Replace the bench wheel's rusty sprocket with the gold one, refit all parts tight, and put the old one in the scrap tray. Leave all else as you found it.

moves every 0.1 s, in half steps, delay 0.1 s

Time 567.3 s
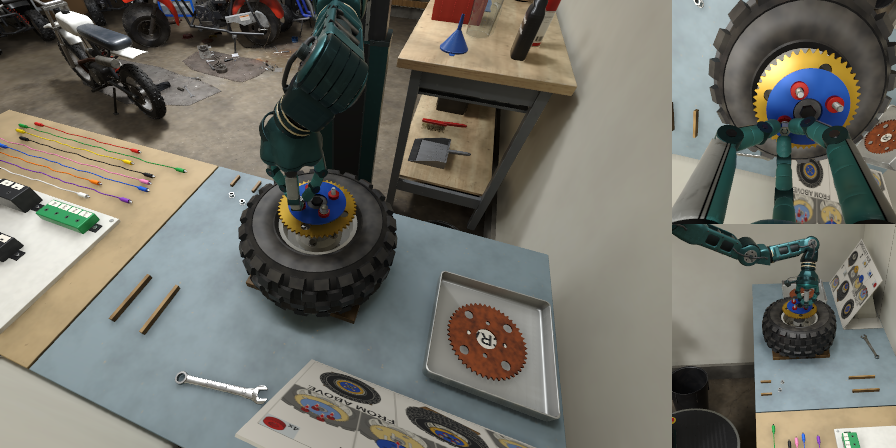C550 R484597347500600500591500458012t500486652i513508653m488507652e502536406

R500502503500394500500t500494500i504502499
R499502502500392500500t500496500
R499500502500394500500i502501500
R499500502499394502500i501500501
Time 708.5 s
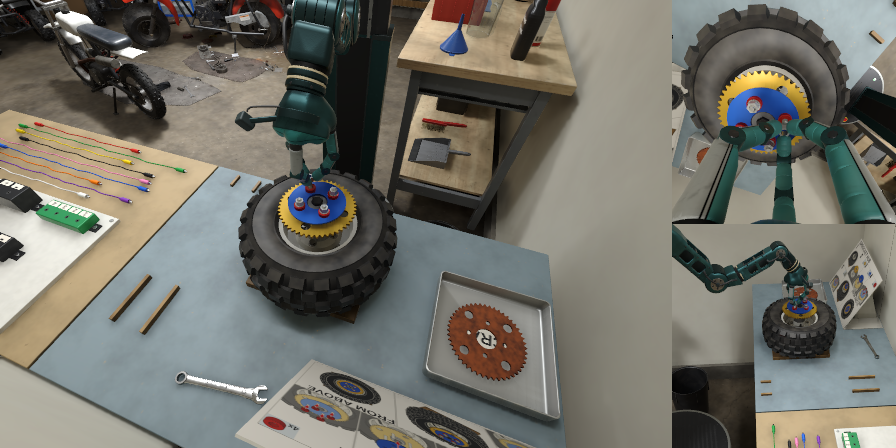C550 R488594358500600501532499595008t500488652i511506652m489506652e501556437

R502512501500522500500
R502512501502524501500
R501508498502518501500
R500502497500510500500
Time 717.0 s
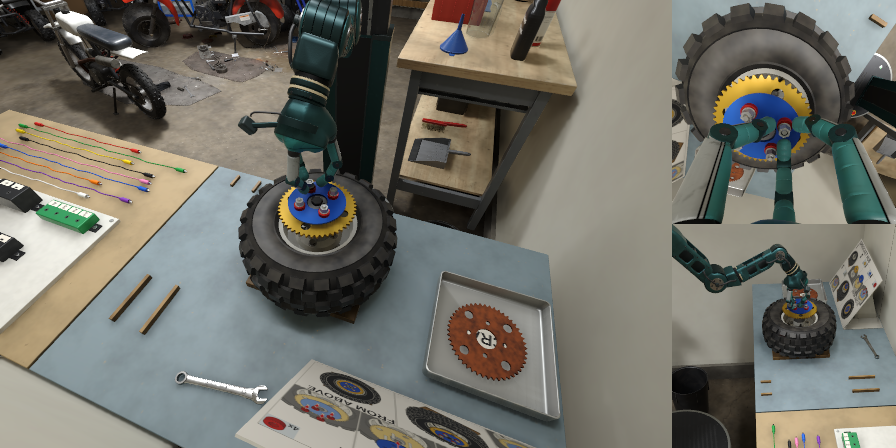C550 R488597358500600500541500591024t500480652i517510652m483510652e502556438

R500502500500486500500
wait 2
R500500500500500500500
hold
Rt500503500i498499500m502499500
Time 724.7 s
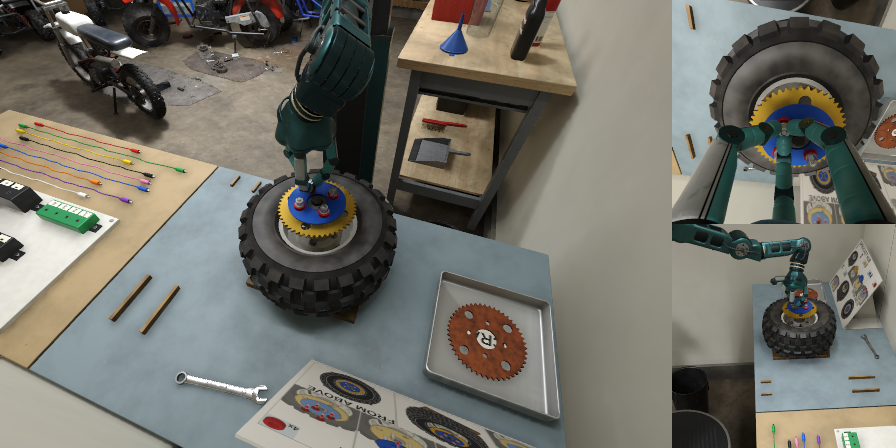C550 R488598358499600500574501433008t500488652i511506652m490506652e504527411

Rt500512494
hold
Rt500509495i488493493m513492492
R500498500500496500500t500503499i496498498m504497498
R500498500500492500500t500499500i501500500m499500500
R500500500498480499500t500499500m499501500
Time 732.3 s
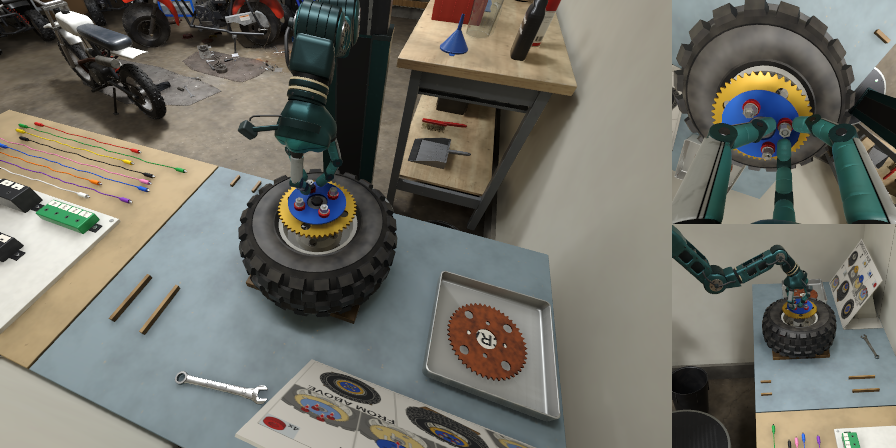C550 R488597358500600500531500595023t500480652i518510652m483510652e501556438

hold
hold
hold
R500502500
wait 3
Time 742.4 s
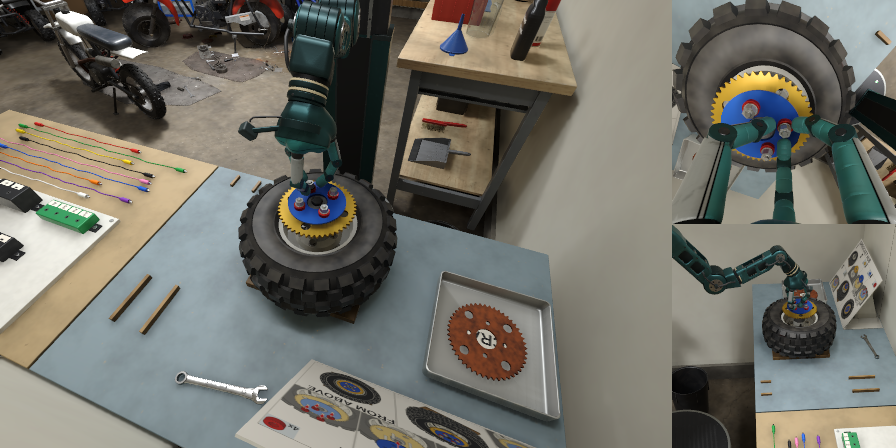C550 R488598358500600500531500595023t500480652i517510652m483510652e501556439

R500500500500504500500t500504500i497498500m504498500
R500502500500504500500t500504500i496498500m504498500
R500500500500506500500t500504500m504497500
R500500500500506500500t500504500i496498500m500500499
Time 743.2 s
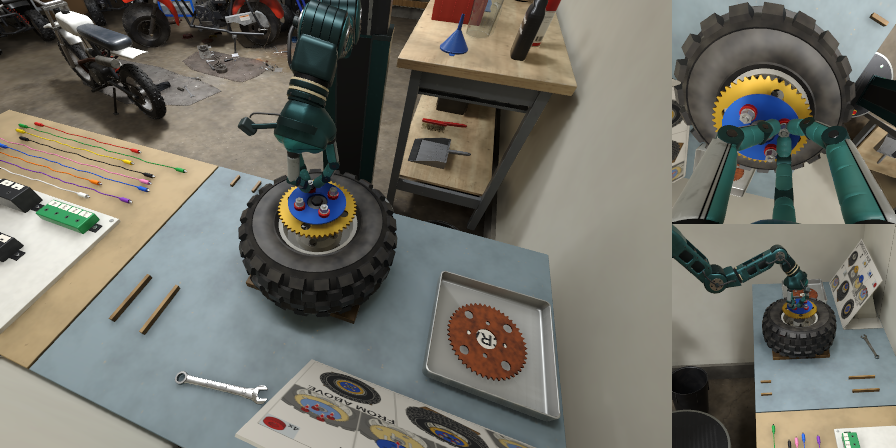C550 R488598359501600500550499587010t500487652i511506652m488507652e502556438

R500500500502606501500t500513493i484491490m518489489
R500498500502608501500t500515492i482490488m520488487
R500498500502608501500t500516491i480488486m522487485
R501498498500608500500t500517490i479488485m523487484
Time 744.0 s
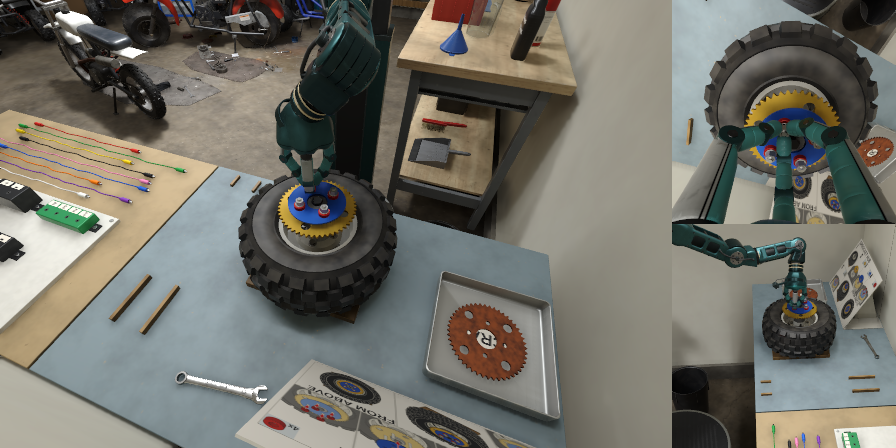C550 R488598359500600500586500449007t500488651i511506651m490506652e505535416

R500496500500528500500
R500498500500512500500t500512494i485491490m516490490
R500498500498506499500i485491491m515491491
Rt500511494
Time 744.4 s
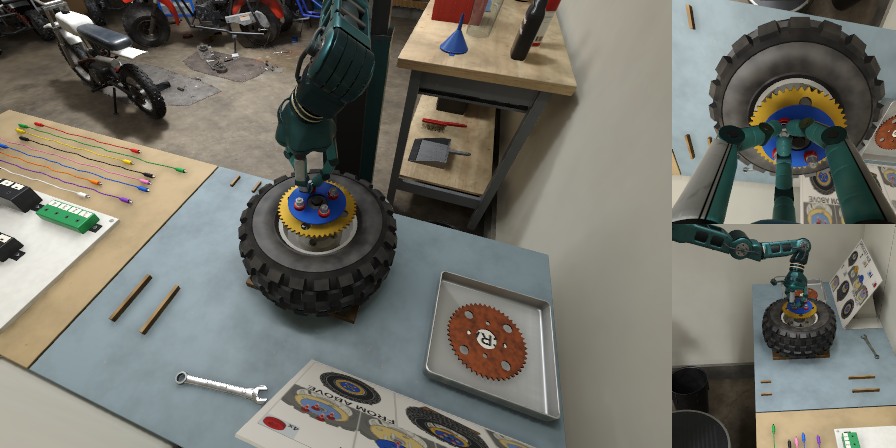C550 R488598359500600500574500433008t500488651i511506651m490506652e504527411

hold
hold
R500498500500496500500t500506497i492495496m508495496
R500498500500490500500t500501500i499500500m500500501
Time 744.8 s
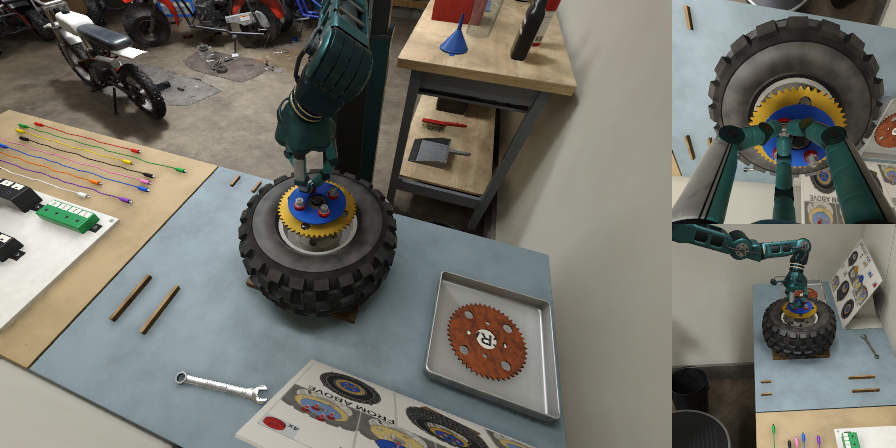C550 R488598358500600500574500433008t500488651i511506652m490506652e504527411

R500498500500478500500t500499500i501500500m499500500
R500500500500464500500t500498499i501501499m499501499
R500502500500434500500t500498499i501501499m498501499
R500502500500406500500t500497500i502501500m498501500
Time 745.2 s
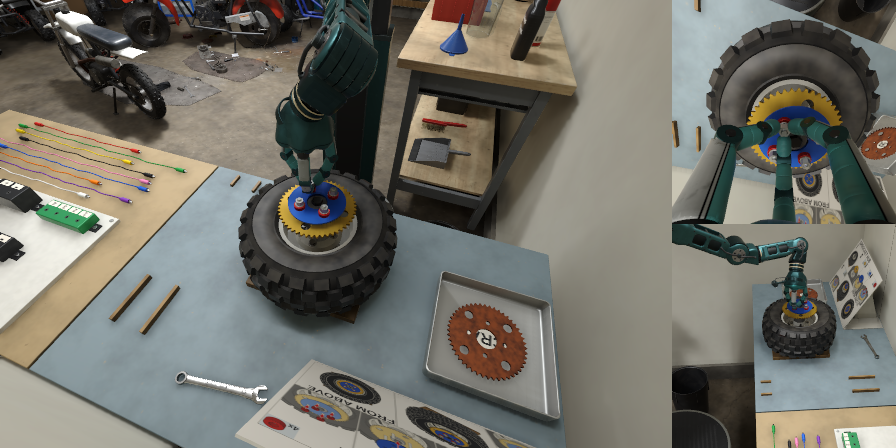C550 R488598358500600500587499452012t500486651i513507652m488507652e505532415

R500500500500396500500t500495501i504502500m495503500
R500500503500394500500i504502500
R500500503500394500500m497502500
R499502502500394500500
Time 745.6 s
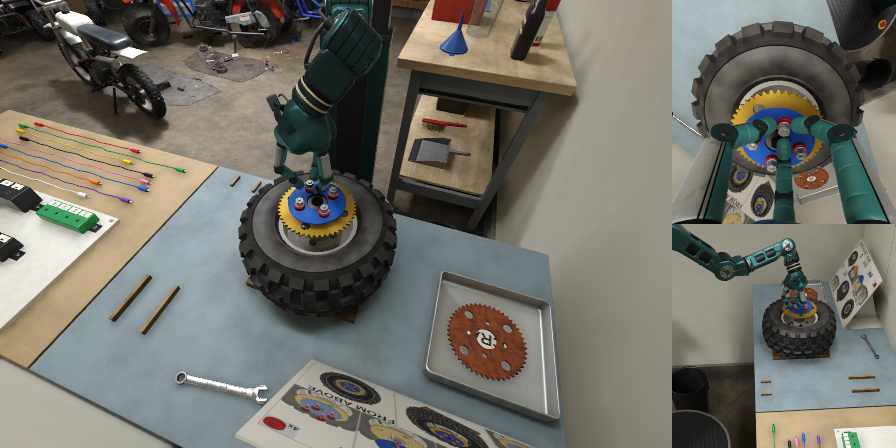C550 R488598358501600501596499528022t500481652i517510652m484509652e506547427

R497502500497394500500
R499500502497398500500
R499500502500422500500
R500500500500450500500
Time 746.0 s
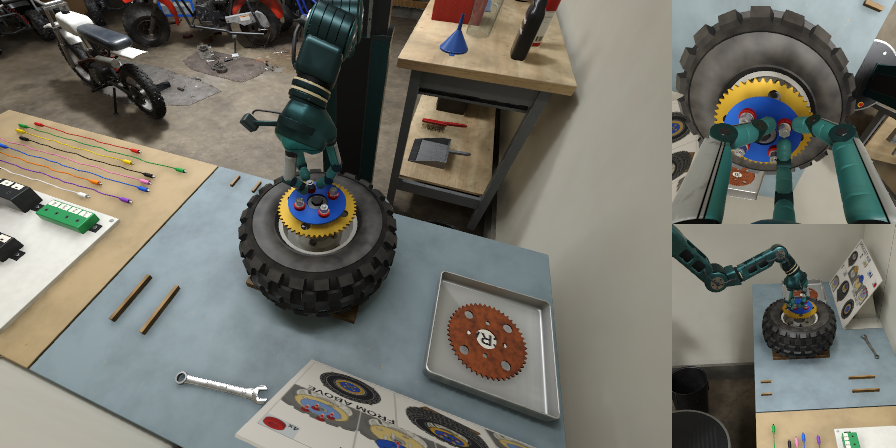C550 R488598358500600500549500587023t500480652i517510652m483510652e503556437

R500500500498472499500
R500500500500486500500
hold
hold
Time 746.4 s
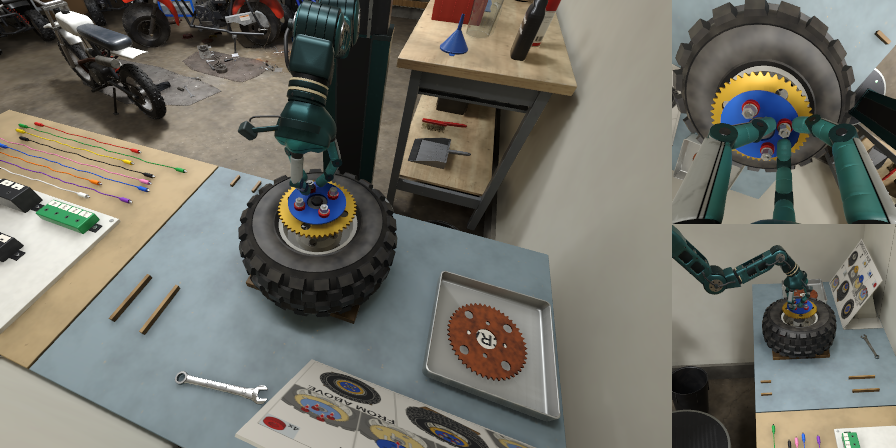C550 R488598358500600500531500595023t500480652i518510652m483510652e501556439

hold
R499500502498502499500t500505500i497498500m504498500
R499502502498504499500
R500502500501504498500t500505500m504498500
R500500500501504498500t500505500i497498500m504498500
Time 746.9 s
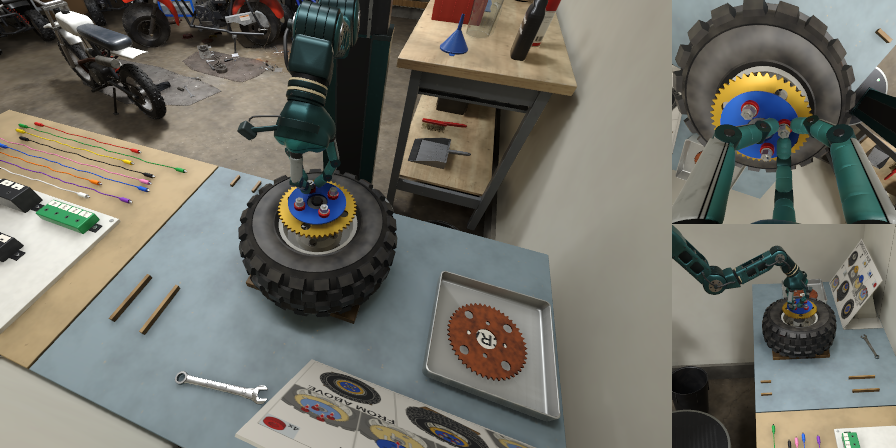C550 R488598359500600500533500594016t500485652i515509652m486508652e501557439

R500498500500506500500t500505500i497498500m504498500
R500500500502506501500t500500499i497498501m501500500
R500500500500512500500t500499499i496498500m500500499
R499500502500526500500t500505498i496498498m506497497
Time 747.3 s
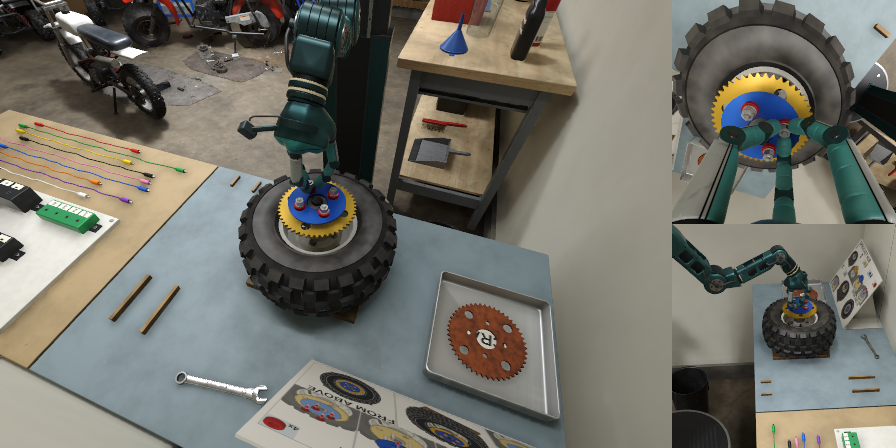C550 R488598358500600500537499593012t500486653i513507653m487507653e501556438

R502500501500560500500t500512495i488493492m515492492
R503500500502592501500t500516493i484491490m520489489
R501500498502606501500t500516492i484491490m519489488
R500500500502608501500t500517491i483490488m520488487
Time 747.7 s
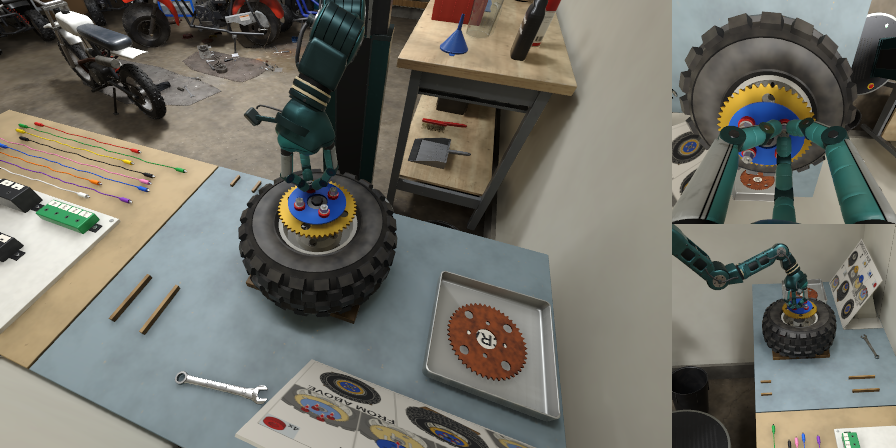C550 R488598359501600500579499562008t500488652i511506651m489506652e504554435

R500498500500608500500t500518490i480488486m522487485
R501498498500610500500t500519489i479488485m523487484
R501498498502610501500
R501498498502604501500
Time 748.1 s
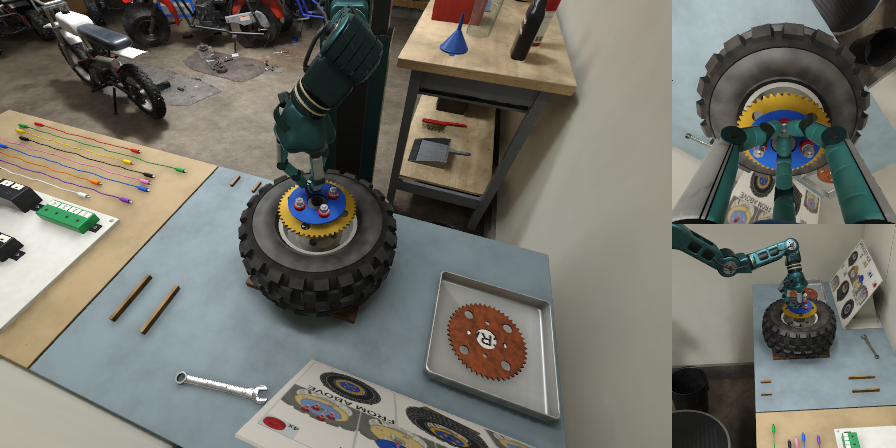C550 R488598359501600500599499483007t500489652i510506651m489506652e506544424

R500498500502578501500
R500498500500550500500
R500498500501528498500
R500498500501514498500t500514492i486492491m517491490
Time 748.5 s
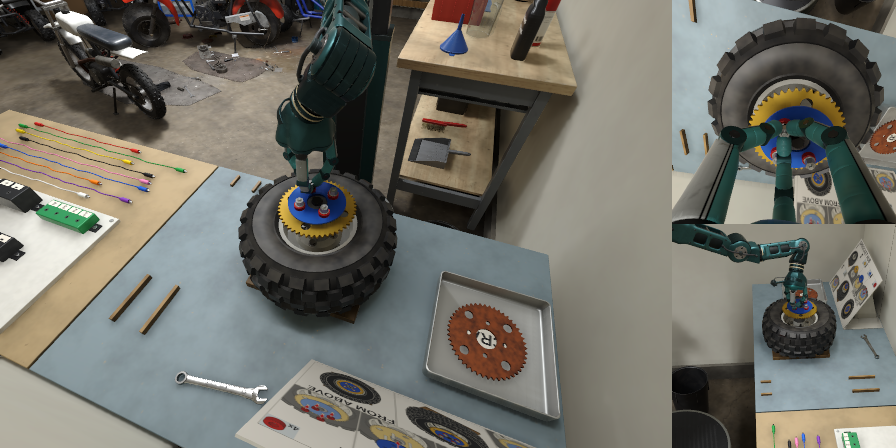C550 R488598359500600500577500436007t500489652i510506651m489506652e504529413

R500498500500506500500m516491490
Ri486492492
R500498500
hold
Rt500511495i489494494m513493493
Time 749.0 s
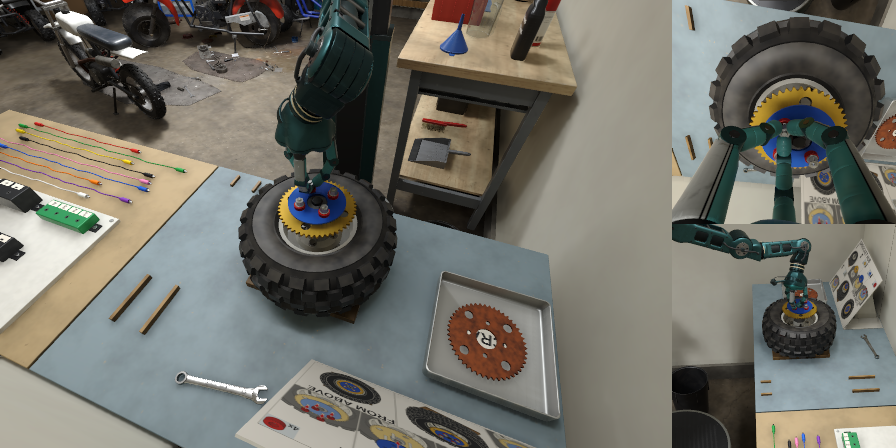C550 R488598359500600500574500433008t500489652i511506652m489506652e504526411

R500498500498496499500t500504498i496498498m504498498
R500500500498490499500t500499500i501500500m499500500
R500500500500480500500t500499500m499501500
R501500498500464500500t500498500i501501500m499501500
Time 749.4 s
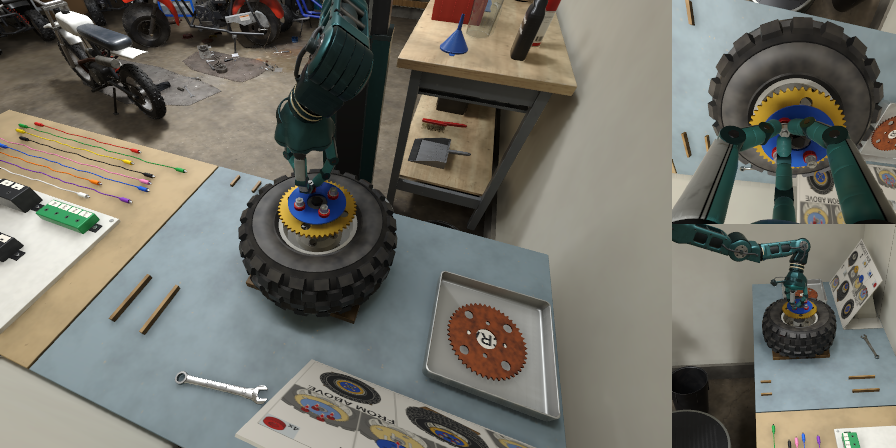C550 R488598359500600500578499437011t500487653i513507652m488507653e504528412

R501502498500434500500t500498499i502501499m498501499
R500502500500408500500t500494500i505503500m496503500
R500500503500396500500t500494499
R500500503500394500500t500495500i503502501
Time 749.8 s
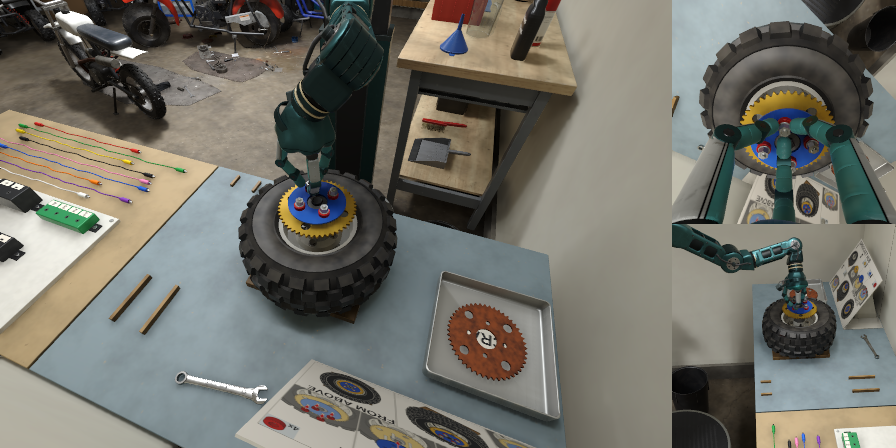C550 R488598358501600500599499488019t500482652i516509652m485509652e506540420

R499500502499394502500t500499500m498501500
R499500502499394502500
R499500502500392500500
R499500502498398499500
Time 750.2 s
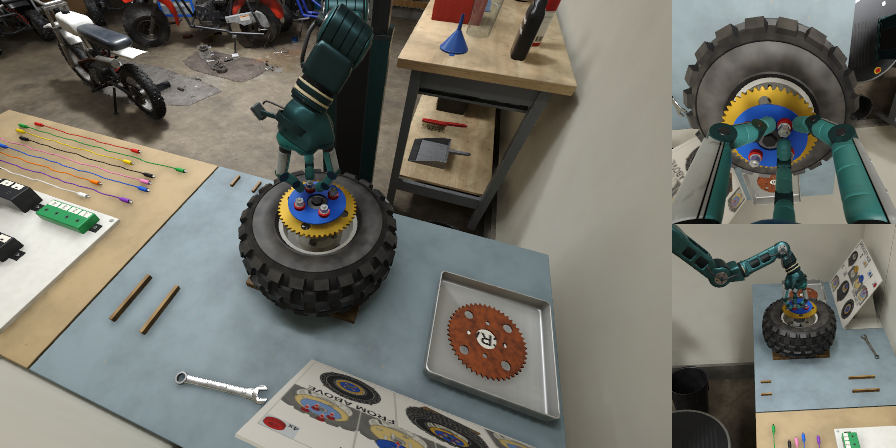C550 R488598358500600501577500564024t500480652i518510653m483510652e505552433

R497500500498424499500
R500500500500450500500
R500502500500472500500
R500502500500486500500
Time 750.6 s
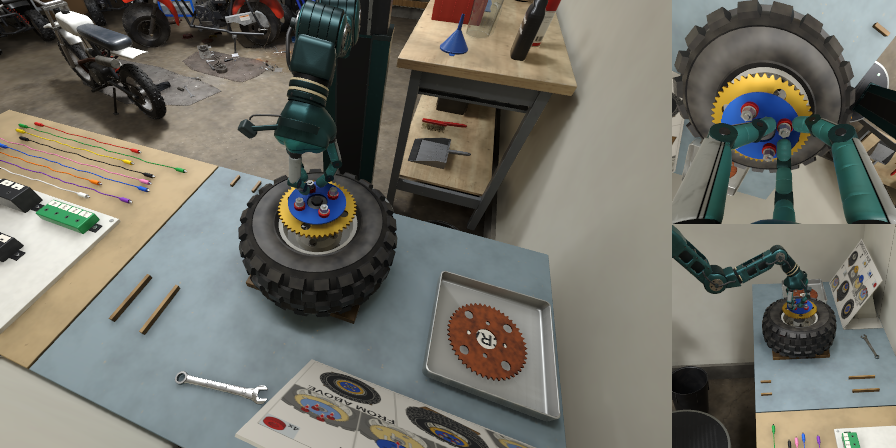C550 R488598358500600500535500594024t500480652i518510653m483510652e501556438

hold
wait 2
R499500502t500504500i495497500m504498500
R499500502500504500500
Rt500504500i495497500m504498500
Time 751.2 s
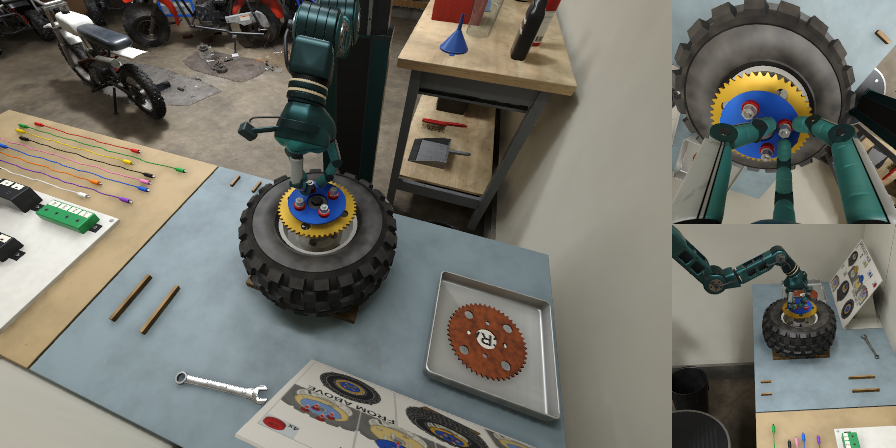C550 R488598358500600500532500595022t500481652i517510653m483510652e501556439

R500500500500504500500t500504500i495497500m504498500
R500500500500506500500t500504500i495497500m504498500
R500500500500506500500t500504501i495497500m500500499
R500500500500512500500t500503498i494497496m506497497
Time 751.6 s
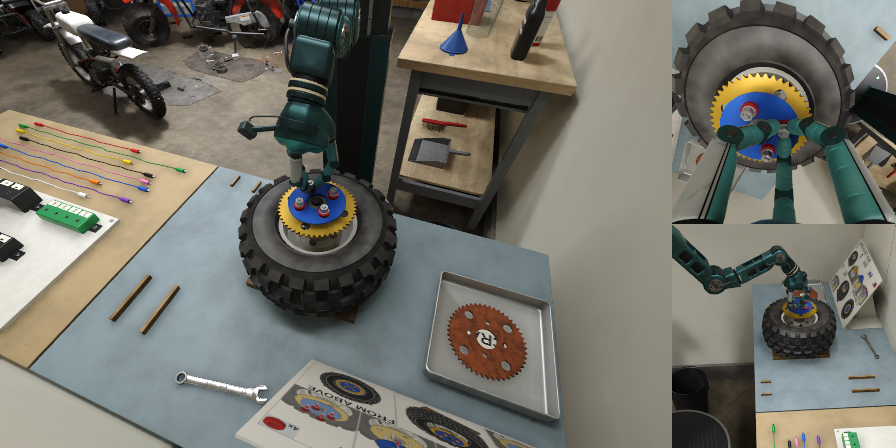C550 R488598359500600500535500594012t500486653i511507653m487508653e501556439

R500500500500526500500t500510494i485491490m515491491
R503500500501558498500t500513492i483490488m519489489
R501500498500590500500
R501498498500606500500t500513493i483490488m517490489
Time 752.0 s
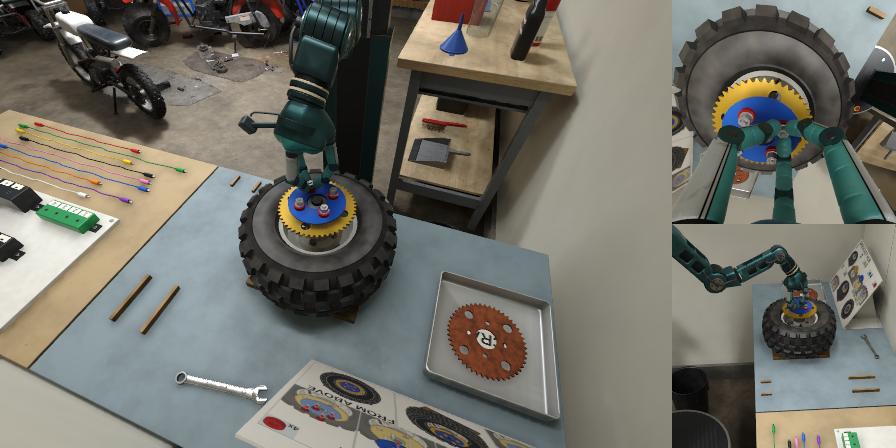C550 R488598359501600501557499582008t500487652i510506652m488507652e503555437

R501498498500610500500t500514492i480489486m519489487
R500498497502610501500t500516491i478488485m521487486
R500498497502610501500t500517490i478487483m522487484
R500498497502610501500m522487485
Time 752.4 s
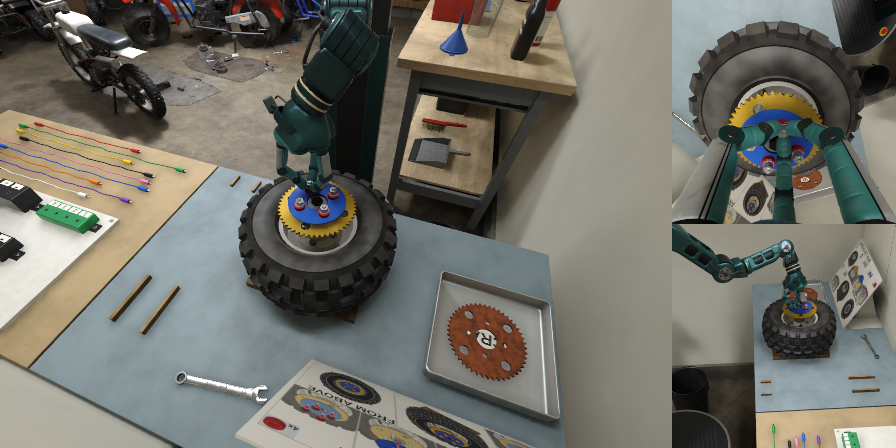C550 R488598359501600500599499515007t500488651i509505652m489506652e506547427

R500498497502604501500
R498498499502580501500
R498496499500552500500
R498496499501530498500
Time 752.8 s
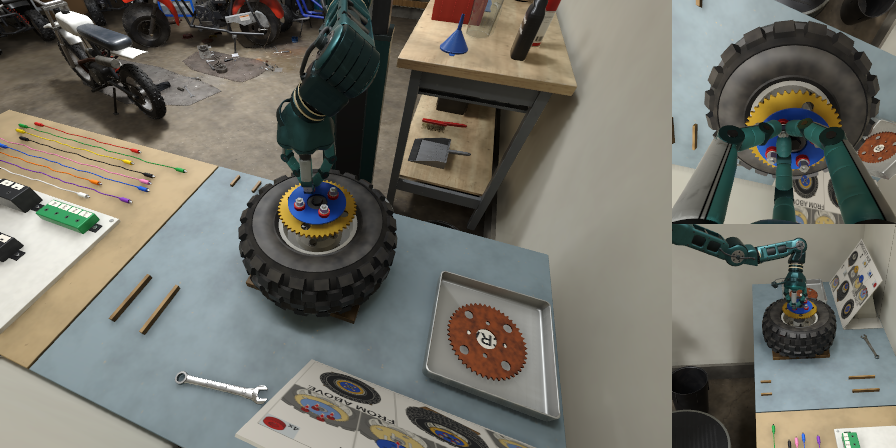C550 R488598359500600500583500445007t500488651i510506652m489506651e505532414

R498496499501516498500
hold
hold
R498498499500496500500t500513493i483490489m517490490
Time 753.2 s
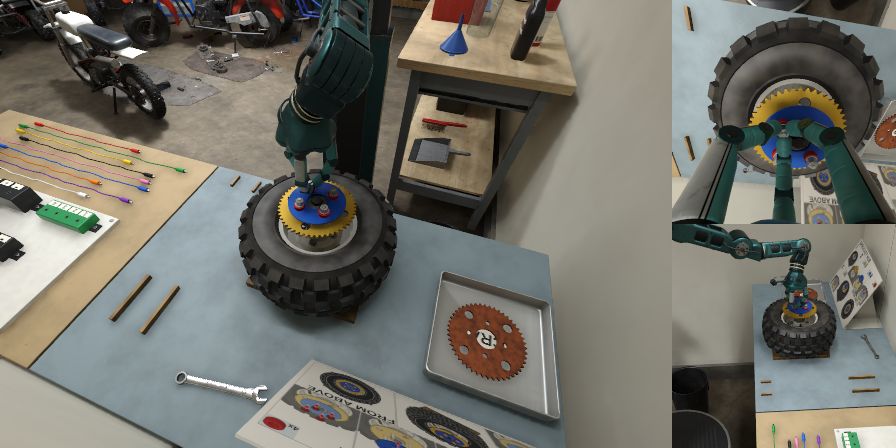C550 R488598359500600500574500433007t500488651i510506652m489506651e504526411

R498498499500490500500t500504498i494496497m506496497
R498498499498478499500t500499500i501500500m499500500
R498498499498464499500t500499500m499501500
R498500499500434500500t500498500i501500499m498501500
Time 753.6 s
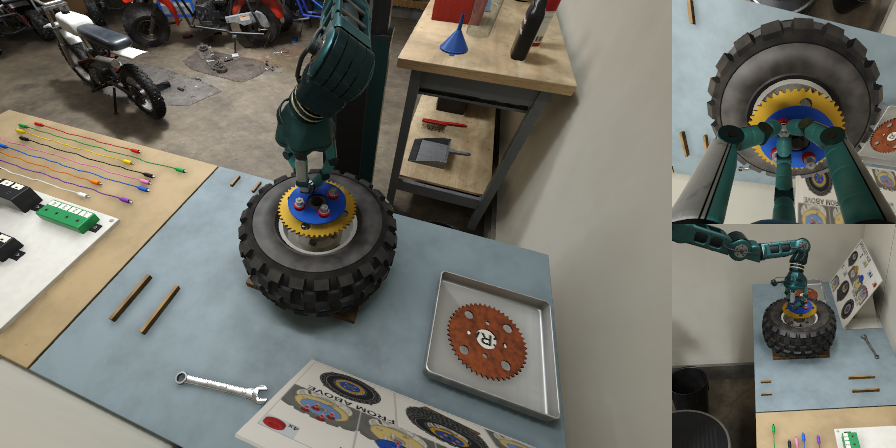C550 R488598358501600500580500439010t500487652i511507653m489507652e504529413

R500502500500406500500t500498500i500500499m498501500
R500502503499396502500t500495500i504502499m496502500
R500500503499394502500t500495500i504503499m496502500
R499500502500394500500t500497500i504502499
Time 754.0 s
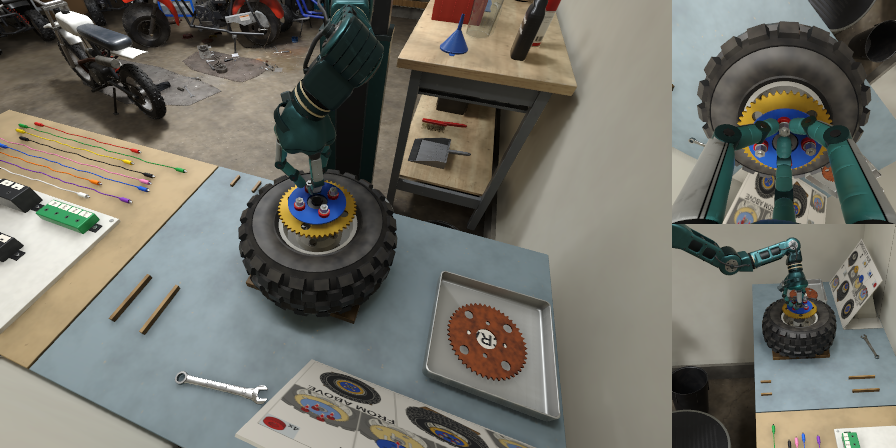C550 R488598358501600500600499498016t500483652i514508653m486508652e506544424

R499502502500394500500i502501500
R499502502500394500500m499501501
R499500502498398499500t500500501i500500501
R499500502498422499500
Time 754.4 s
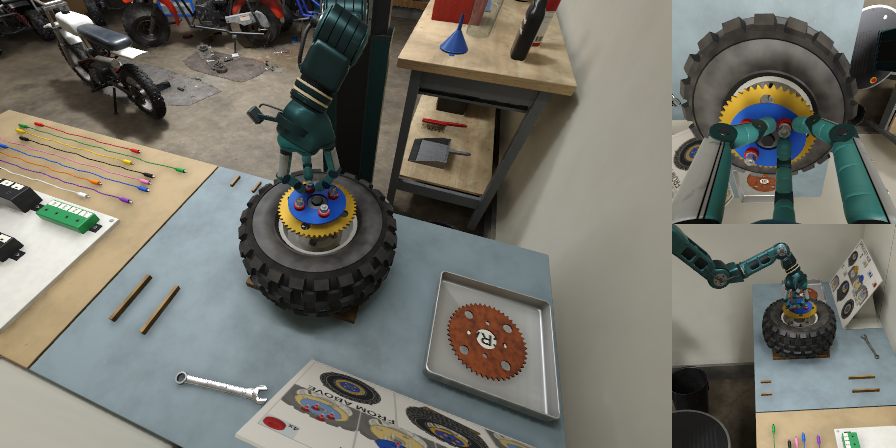C550 R488598358500600501570499571023t500480652i518510652m483510652e504554435

R500500500497450500500
R500500500500472500500
R499500502500486500500
R500500500
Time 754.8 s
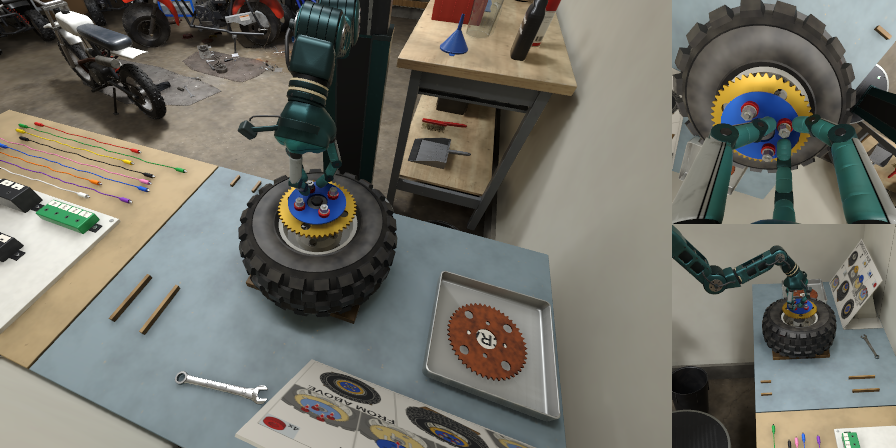C550 R488598358500600500534500594023t500480653i518510653m483510653e501556439

hold
hold
R500500500501502498500t500506500i495497500m505497500
R500500500501504498500
R500500500500504500500t500506500i495497500m505497500
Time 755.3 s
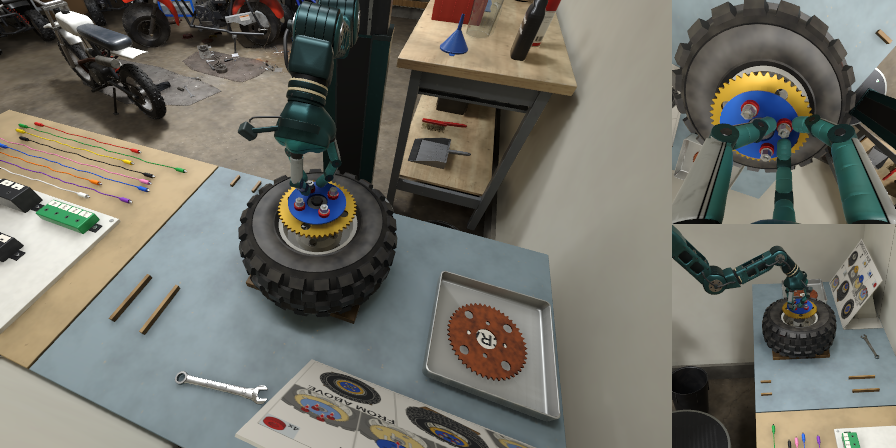C550 R488598358500600500532500595021t500482653i517510653m484509653e501557439

R500500500500504500500t500506500i495497500m505497500
R500500500500504500500t500502499i495497499m501499499
R500500500500506500500t500504498i495497498m506497497
R502502501500512500500t500511494i487492492m515491491
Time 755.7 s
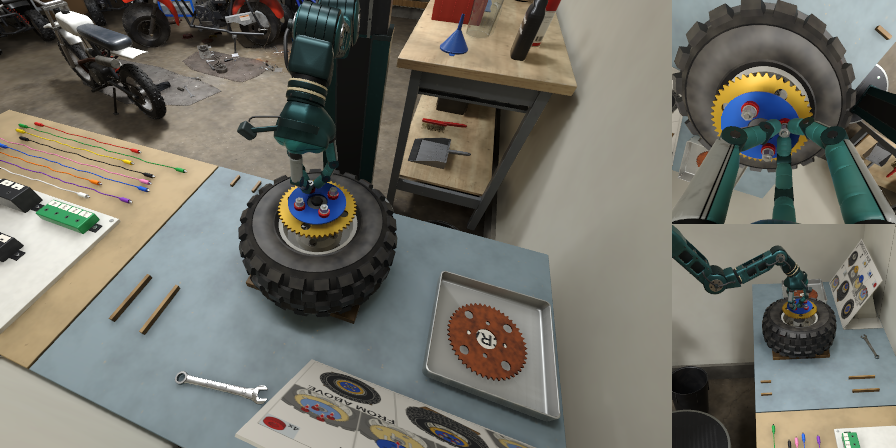C550 R488598358501600500535500594011t500487654i512507654m487507654e501556439

R500500500500526500500t500516492i482490488m519489488
R500500500502560501500t500515492
R502500501502592501500
R502500501500606500500m518489488
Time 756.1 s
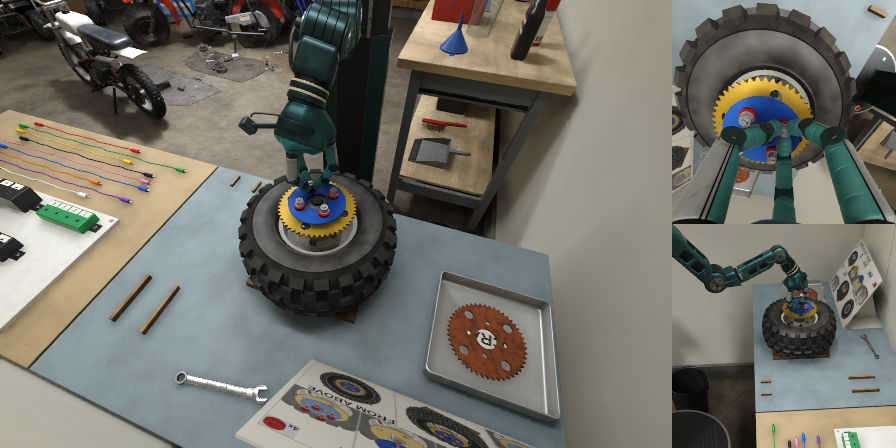C550 R488598358501600500557499582008t500488652i510506652m489506652e503555437

R500500500500608500500t500517491i481489487m520488487
R501498498502610501500t500518490i478487485m522487485
R501498498502610501500t500519489i477487484m523486484
R501498498500608500500
